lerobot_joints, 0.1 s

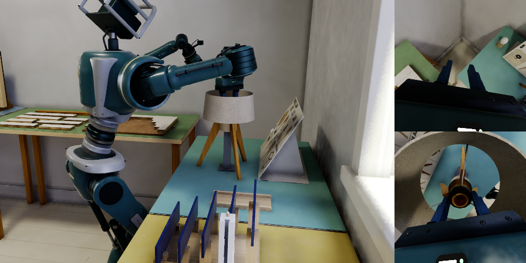R joints 112 48 -102 109 105 -89 -32, 426 -195 263, 0 0 -100, -100 -3 0, 52. L joints 83 43 -58 91 -121 88 25, 622 253 348, 63 -1 -78, -19 -97 -15, 38. Torso joints 394. Base. Camera -495 -1278 553, 56 79 -27, 82 -58 1
{"right_j1.pos": 112.2, "right_j2.pos": 47.7, "right_j3.pos": -102.3, "right_j4.pos": 109.4, "right_j5.pos": 105.2, "right_j6.pos": -89.2, "right_j7.pos": -31.5, "right_grip.pos": 47, "left_j1.pos": 83.3, "left_j2.pos": 43.0, "left_j3.pos": -57.6, "left_j4.pos": 90.7, "left_j5.pos": -121.4, "left_j6.pos": 87.9, "left_j7.pos": 24.7, "left_grip.pos": 34, "t1.pos": 393.9, "forward.pos": 0.0, "left.pos": 0.0, "turn_left.pos": 0.0}

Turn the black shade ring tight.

{"right_j1.pos": 113.8, "right_j2.pos": 47.3, "right_j3.pos": -104.6, "right_j4.pos": 109.3, "right_j5.pos": 106.1, "right_j6.pos": -88.4, "right_j7.pos": -4.8, "right_grip.pos": 39, "left_j1.pos": 83.2, "left_j2.pos": 43.0, "left_j3.pos": -57.6, "left_j4.pos": 90.8, "left_j5.pos": -121.4, "left_j6.pos": 87.9, "left_j7.pos": 24.8, "left_grip.pos": 34, "t1.pos": 394.7, "forward.pos": -0.2, "left.pos": 0.1, "turn_left.pos": 0.0}
